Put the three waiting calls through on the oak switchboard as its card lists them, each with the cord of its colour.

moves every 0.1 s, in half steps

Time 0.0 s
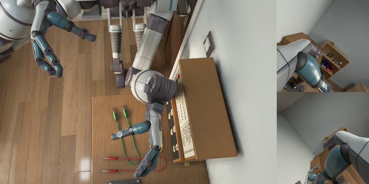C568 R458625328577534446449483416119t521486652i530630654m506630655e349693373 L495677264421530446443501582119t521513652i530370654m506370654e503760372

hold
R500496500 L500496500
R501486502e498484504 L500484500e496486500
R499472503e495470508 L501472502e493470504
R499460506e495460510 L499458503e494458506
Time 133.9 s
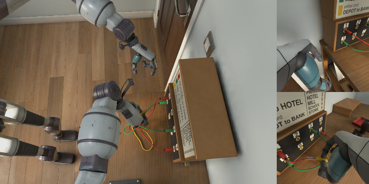C568 R510741314535590527538512408000t524541634i530567636m509556579e457670217 L513752379496589455400500509047t522488653i521396654m509446593e394674464

R528502497500538504500e519468550
R527502498499536503500e516478549
R523502500501530502500e511492540
R519502500501524502500e510492531
R512500500t505517491e507488519
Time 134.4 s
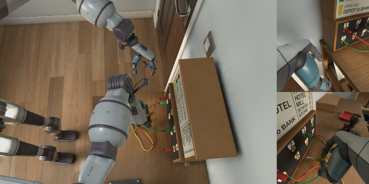C568 R517742313540590517509514401000t524541634i530567636m509556579e461665228 L513752379496589455400500509047t522488653i521396654m509446593e394674464

Rt505515492i500487492
R497500499500500500500t504511495i499491495m500500499
Rt503508496i499494496
R500500500i500494497
hold
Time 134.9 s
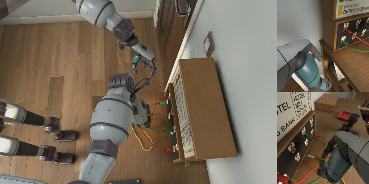C568 R517742313540590516507514401000t527541633i528568636m509556578e461664229 L513752379496589455400500509047t522488653i521396654m509446593e394674464

Rt501508497m500500501
R502500499
R512498500499500503500
R523498500500498507500
R532498502499496510500
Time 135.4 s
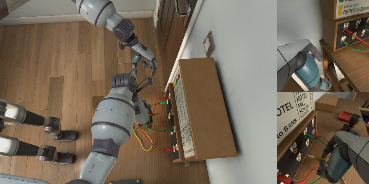C568 R520741313538591516508514401000t527541633i528568636m509556579e461664230 L513751379496589455400500509047t522488653i521396654m509446593e394674464

R536498501499496510500
R536496501500498507500
R532496502
R517496501t500508497i501493496
R507498500500500500500
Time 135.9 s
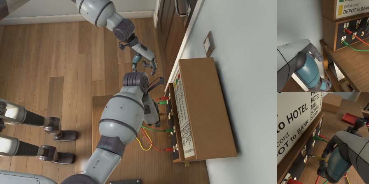C568 R527741313532593516508514401000t527541633i528568636m509556579e462662233 L513752379496589455400500509047t522488653i521396654m509446593e394674464

hold
hold
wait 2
R499500498
R498498497
hold
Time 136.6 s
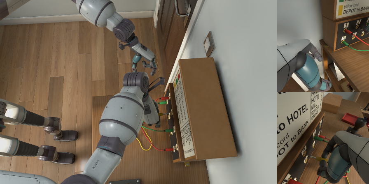C568 R527741313532593516509514401000t526542633i528568636m509556579e462662233 L513752379496589455400500509047t522488653i521396654m509446593e394674464

hold
hold
R501502502500502500500
R503502505500506500500
R509500504
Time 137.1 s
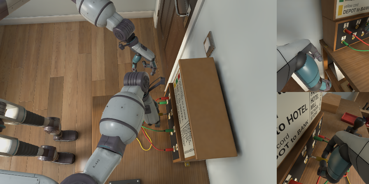C568 R528741313533593515506514401000t526542633i528568636m509556579e462663234 L513752379496589455400500509047t522488653i521396654m509446593e394674464

R515500502
R520500502
R518500503
hold
R503500501
